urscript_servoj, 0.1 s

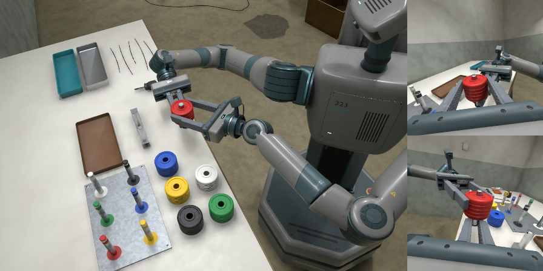R joints 120 143 -91 123 -38 74 -55, 252 -513 81, 74 62 -26, 64 -77 0, 15. L joints 82 -23 -83 100 -146 27 49, 253 -511 138, -19 -97 -12, -98 20 0, 69. Torso joints 446. Camera 895 -133 875, -58 -29 -76, -35 93 -9
servoj([2.0884, 2.4873, -1.5811, 2.1447, -0.6691, 1.2856, -0.9612]) # right
rq_move(224) # right
servoj([1.4255, -0.4033, -1.4524, 1.7393, -2.5418, 0.4728, 0.8502]) # left
rq_move(117) # left
set_torso([0.446])

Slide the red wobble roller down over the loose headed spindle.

servoj([2.1058, 2.5109, -1.6343, 2.1398, -0.6923, 1.2888, -1.0024]) # right
rq_move(255) # right
servoj([1.3850, -0.3998, -1.4838, 1.7375, -2.5873, 0.4590, 0.8572]) # left
rq_move(137) # left
